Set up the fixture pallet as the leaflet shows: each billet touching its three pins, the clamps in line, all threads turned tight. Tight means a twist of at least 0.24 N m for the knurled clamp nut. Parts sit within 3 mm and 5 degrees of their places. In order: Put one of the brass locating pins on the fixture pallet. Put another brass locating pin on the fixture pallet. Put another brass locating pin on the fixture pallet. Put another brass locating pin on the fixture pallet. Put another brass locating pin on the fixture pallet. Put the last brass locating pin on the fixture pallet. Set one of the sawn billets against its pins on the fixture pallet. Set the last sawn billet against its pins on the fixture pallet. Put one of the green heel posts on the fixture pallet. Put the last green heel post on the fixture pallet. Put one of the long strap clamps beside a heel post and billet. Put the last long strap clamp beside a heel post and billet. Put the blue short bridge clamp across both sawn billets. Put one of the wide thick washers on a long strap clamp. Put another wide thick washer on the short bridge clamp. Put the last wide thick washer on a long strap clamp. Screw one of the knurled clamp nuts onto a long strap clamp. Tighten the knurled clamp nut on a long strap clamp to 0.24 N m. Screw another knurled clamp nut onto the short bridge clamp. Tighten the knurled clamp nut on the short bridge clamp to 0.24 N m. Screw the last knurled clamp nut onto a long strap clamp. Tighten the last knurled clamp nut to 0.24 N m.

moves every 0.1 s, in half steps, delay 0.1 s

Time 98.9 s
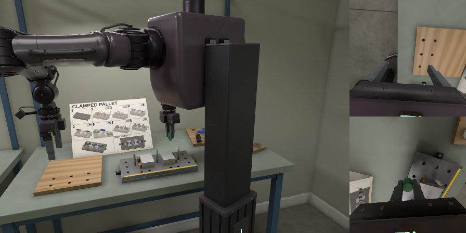C516 R490607522500600500562500422023e544510559 L393590442500600500475500597102e411501374

R419486432498494500500e392490465
R419486432498496500500e396480458
R418486434500494502500e400484448
R418486434500494502500e412496444
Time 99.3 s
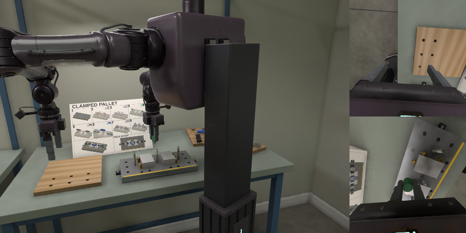C516 R471605508500600500565500424023e521507549 L393590442500600500475500597102e411501374

R419490432500494500500e416504435
R422502433500494500500e423510429
R426518436500494502500e433516427
R444548453500492502500e450536433
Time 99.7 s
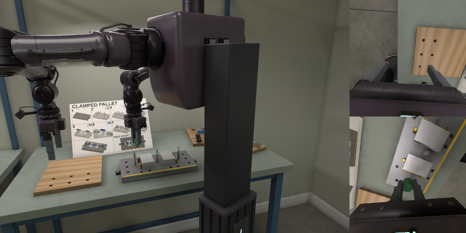C516 R453604493501600500569500427023e504509534 L393590442500600500475500597102e411501374

R464574469500492502500e469552445
R485572487
R498554498498498502500
R504528501
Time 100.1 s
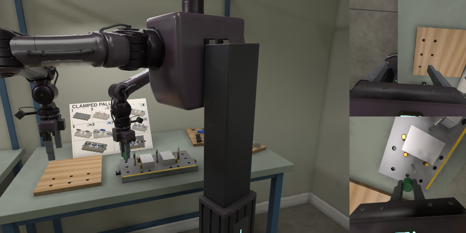C516 R445619487500600500572500430023e500518526 L393590442500600500475500597102e410501374

R506508501
hold
hold
R502498500502500500500
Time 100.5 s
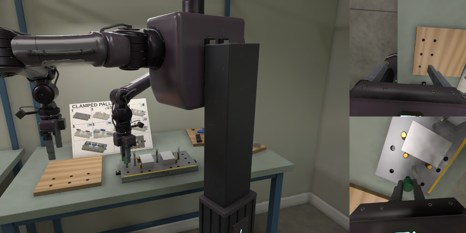C516 R446621487500600500572500431023e500519526 L393590442500600500475500597102e411501374

hold
R504498501
R507500503
R507504503
